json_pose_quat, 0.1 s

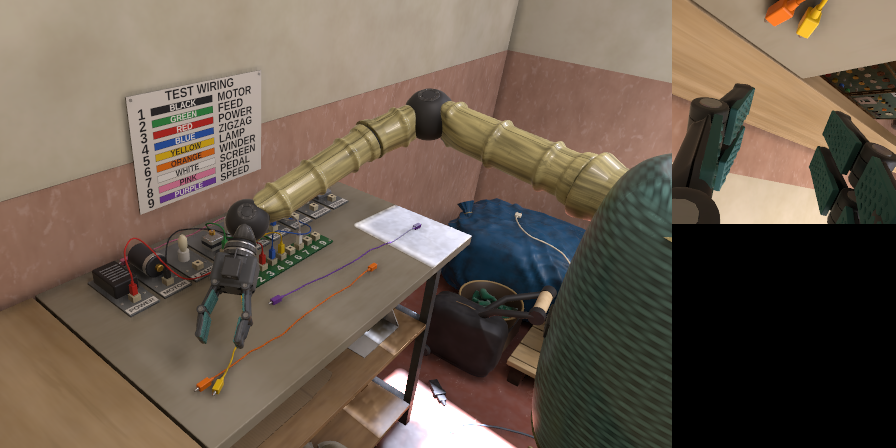R 711 176 117, -30 78 -55, -93 -37 -3, 55. Base. Camera 239 750 773, 36 -79 -50, -89 -46 7
{"arm": {"position": [0.711, 0.176, 0.117], "rotation": [0.274, -0.734, 0.488, 0.385], "gripper": 0.055}, "base": [0.000, 0.000, 0.000]}

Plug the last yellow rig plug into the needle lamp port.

{"arm": {"position": [0.710, 0.194, 0.089], "rotation": [0.287, -0.710, 0.497, 0.408]}}
